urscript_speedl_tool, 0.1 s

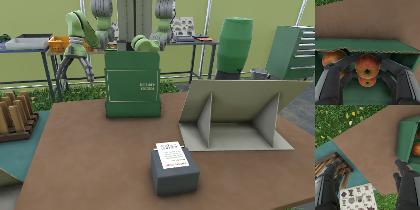R -372 325 893, -5 94 -33, 99 0 -14, 126, tips 18 -74 146, 18 74 146, -18 74 147, -18 -74 147. L -64 431 928, 2 99 -17, 100 0 10, 40, tips 19 28 146, 18 -28 146, -18 -29 146, -18 29 146. Base. Camera 486, 2 45 89, 100 -3 0

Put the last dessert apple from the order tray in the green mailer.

speedl(in_tool([0.000, 0.000, 0.000, 0.00, 0.00, 0.00]), a=5) # right
rq_move(0) # right
set_thumb([0.000, 0.000, 0.000]) # right
set_index([0.000, 0.000, 0.000]) # right
set_middle([0.000, 0.000, 0.000]) # right
set_ring([0.000, 0.000, 0.000]) # right
speedl(in_tool([0.008, 0.001, 0.043, 0.00, 0.00, 0.00]), a=5) # left
rq_move(204) # left
set_thumb([0.000, 0.000, 0.000]) # left
set_index([0.000, 0.000, 0.000]) # left
set_middle([0.000, 0.000, 0.000]) # left
set_ring([0.000, 0.000, 0.000]) # left
set_base([0.000, 0.000, 0.00])
